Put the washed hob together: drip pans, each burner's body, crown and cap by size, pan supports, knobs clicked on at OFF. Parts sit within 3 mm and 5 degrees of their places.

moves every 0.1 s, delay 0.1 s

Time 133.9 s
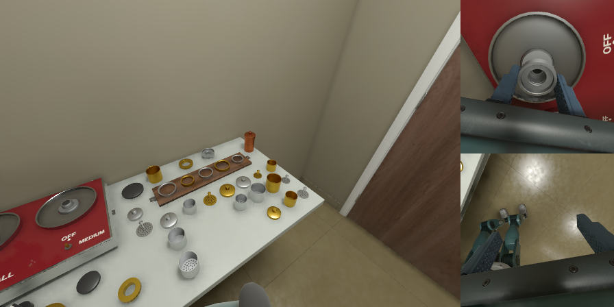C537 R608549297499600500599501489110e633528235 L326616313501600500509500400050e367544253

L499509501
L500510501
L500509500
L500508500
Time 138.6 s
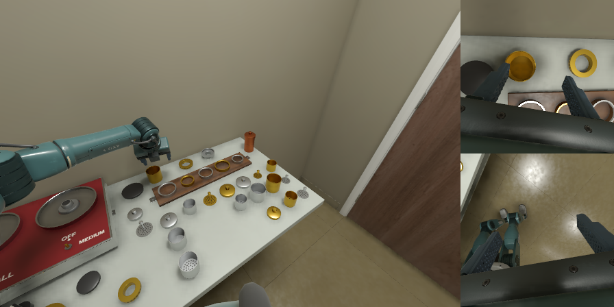C537 R608549297499600500599501489110e633528234 L425618389482589542592500539078e401555301

hold
hold
hold
B503497500
B508492500
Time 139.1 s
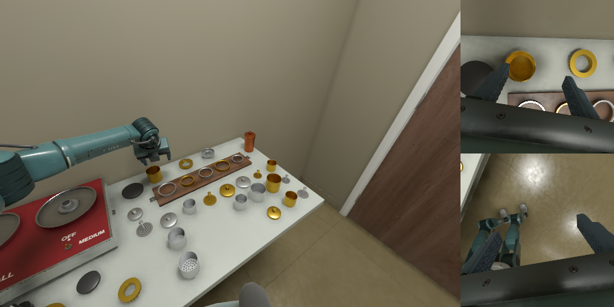C537 R608549297499600501599501489110e633528235 L425618389482589543592500539078e401555301

B514485500
B520479500
B525474500
B528471500
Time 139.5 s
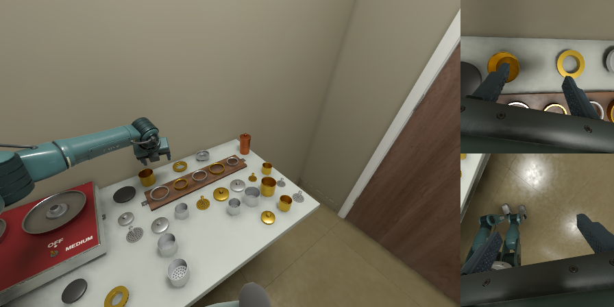C537 R608549297499600501599501489110e633528235 L425618389482589543592500539078e401555301

B531468500
B533465500
B534464499
B534464499
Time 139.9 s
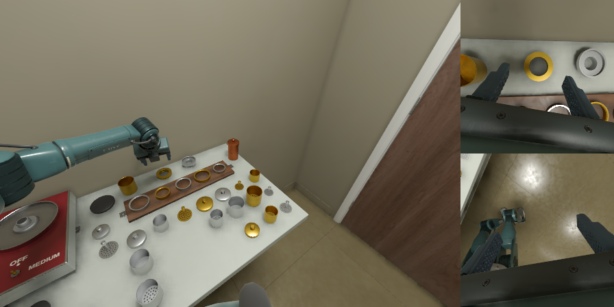C537 R608549297499600500599501489110e633528234 L425618389482589543592500539078e400555301

B533466500
B531468500
B528472500
B523476500
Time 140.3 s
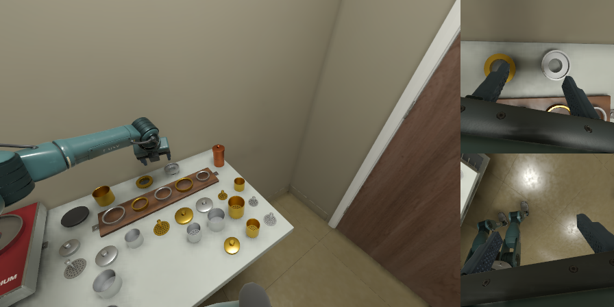C537 R608549297499600500599501489110e631528233 L425618389482589542592500539078e399555299

B518481500
B513486500
B507493500
hold
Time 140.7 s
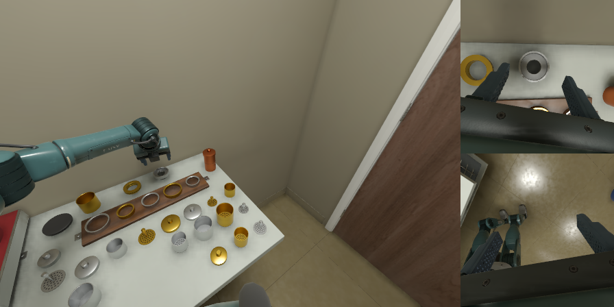C537 R608549297499600500599501489110e632528234 L425618389482589542592500539078e400555300

hold
hold
hold
hold
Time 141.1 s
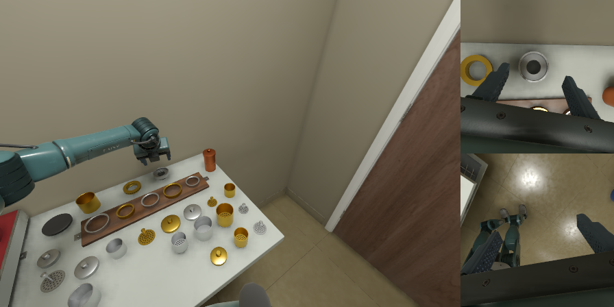C537 R608549297499600500599501489110e633528235 L425618389482589543592500539078e401555301

hold
hold
L498512503
L496524507
L494532508
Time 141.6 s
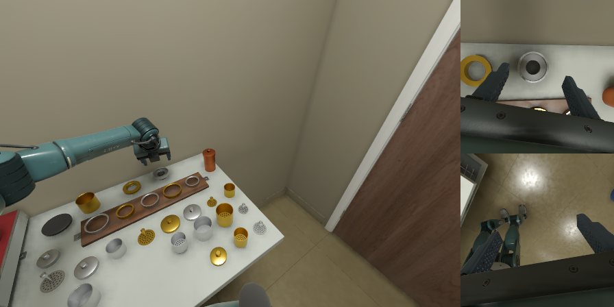C537 R608549297499600500599501489110e633528235 L425621390482589542592500539078e402557302

L494531509
L495527506
L498522504
L499518502
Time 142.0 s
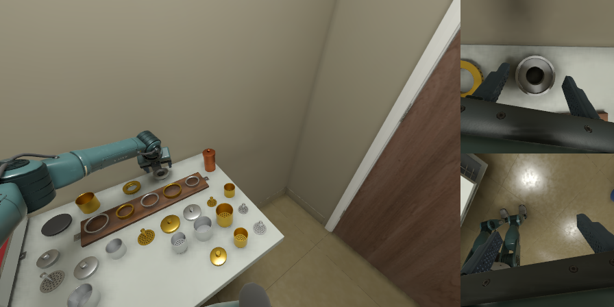C537 R608549297499600500599501489110e633528234 L423632393482589542592500539078e406562303

L499515501
L500509500
hold
hold
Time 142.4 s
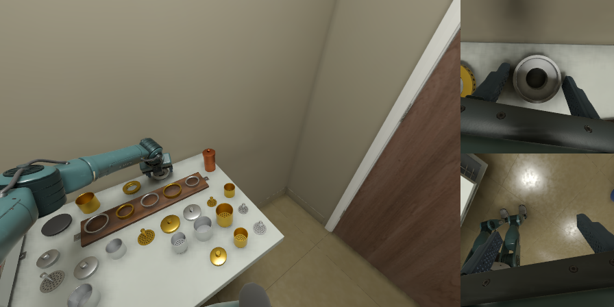C537 R608549297499600500599501489110e633528234 L422639393482589543592500539078e409565303

L500499500500500500476
hold
hold
hold
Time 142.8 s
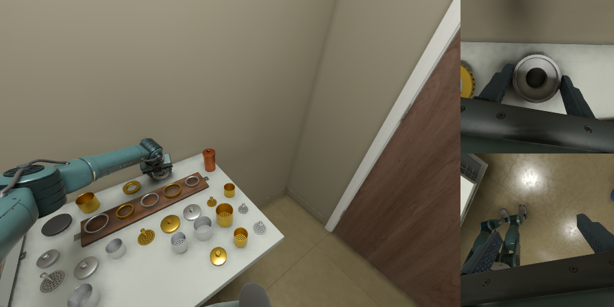C537 R608549297499600500599501489110e633528235 L422639393482589543592500539065e409565303

hold
hold
L500492500
L499483499
L493472494
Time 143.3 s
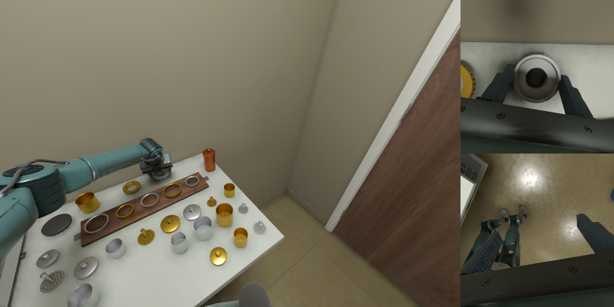C537 R608549297499600500599501489110e633528234 L422636393482589543592500539064e407563303

L484466486
L470466475
L458473465
L452481459
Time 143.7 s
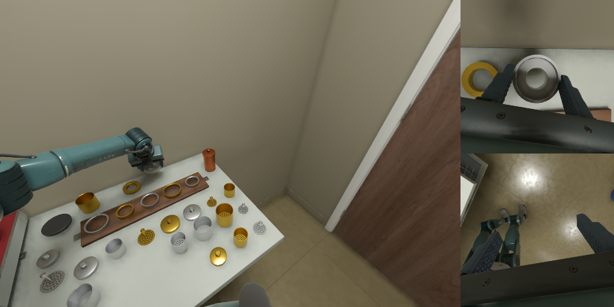C537 R608549297499600500599501489110e632528234 L416624387482589543592500539064e396558297

L450488457
L449492457
L449494457
L449495457
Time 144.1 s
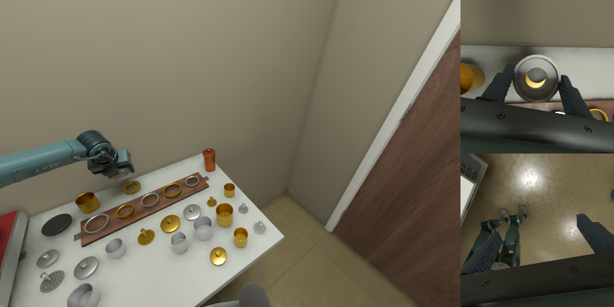C537 R608549297499600500599501489110e633528235 L395618370482589543592500539064e378552278

L449495457
L449495457
L450495457
L450496457
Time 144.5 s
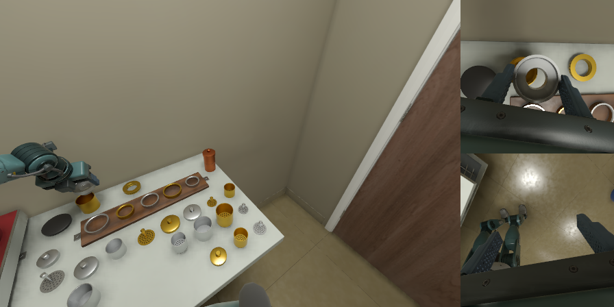C537 R608549297499600500599501489110e633528235 L373615351482588543592500539064e368546257

L449495458
L449495458e496489459
L449495457
L450496457
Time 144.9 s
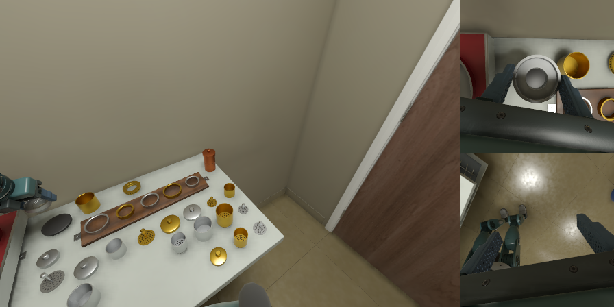C537 R608549297499600500599501489110e633528234 L351613333482589543592500539064e365540239

L449497457
L450498458
L453501460
L463505469
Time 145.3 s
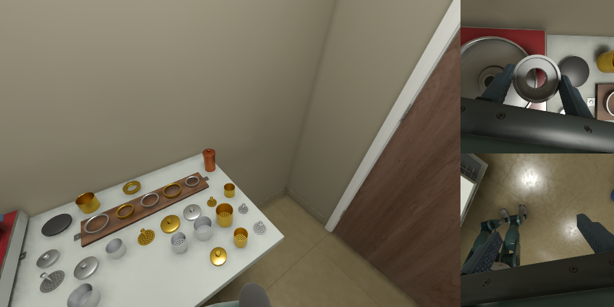C537 R608549297499600500599501489110e633528235 L330612314482588543592499539064e366537226

L475508480e500508495
L488506491500500501500e500505498
L496502497
hold
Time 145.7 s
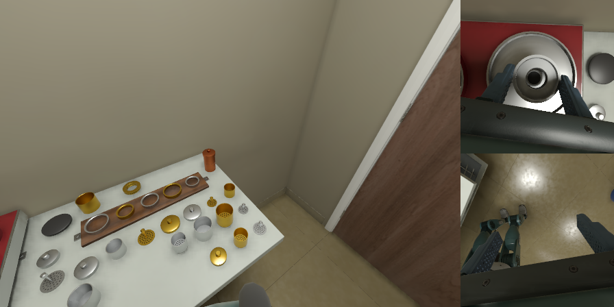C537 R608549297499600500599501489110e633528234 L318614304482588544592500539064e367538223

hold
L501505500
L501509500
L500510501
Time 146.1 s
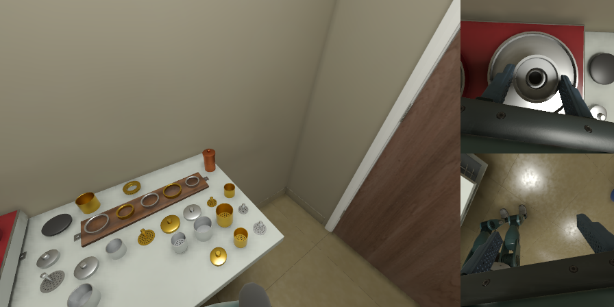C537 R608549297499600500599501489110e633528235 L318616304482588543592500539064e367538224

L500508501
L500508500
L500507500
L500504500
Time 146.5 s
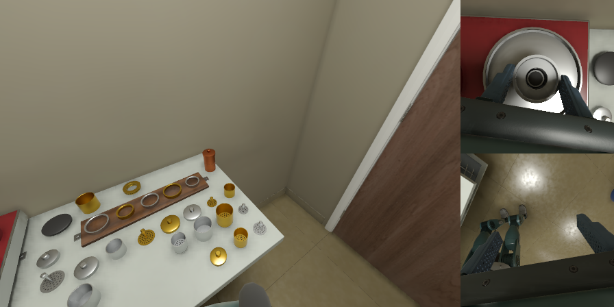C537 R608549297499600500599501489110e633528234 L318619305482588543592500539064e366539225

hold
L500500500
hold
L500500500500500499510
L500500500500500499508
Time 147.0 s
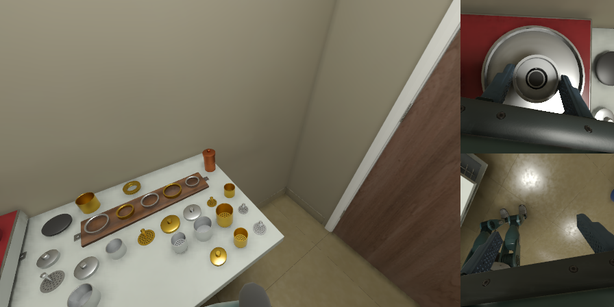C537 R608549297499600500599501489110e633528234 L318620305482588543592500539064e366539225

hold
hold
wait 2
L500490500
L502481501500500500505
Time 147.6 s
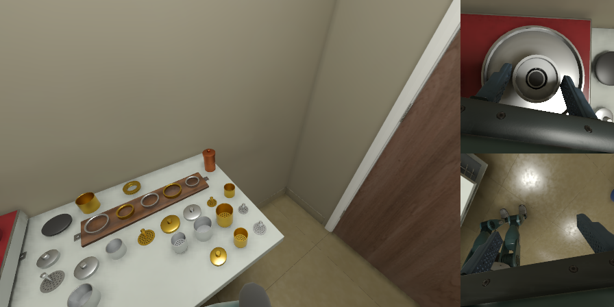C537 R608549297499600500599501489110e633528234 L318620305482588543592499539072e366539226

L509480509500501500500
L519484520500502500500
L532491535500503500500
L541497545500503500500e497504521
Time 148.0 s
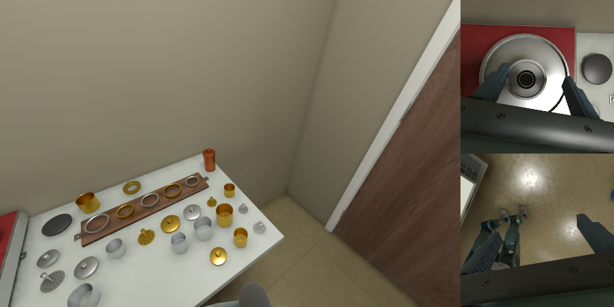C537 R608549297499600500599501489110e633528235 L322613309483588544593499538077e366537225

L546502549500503500500e497508528
L546504549500503500500e498509532
L548506547500504500500
L549506546500504500500
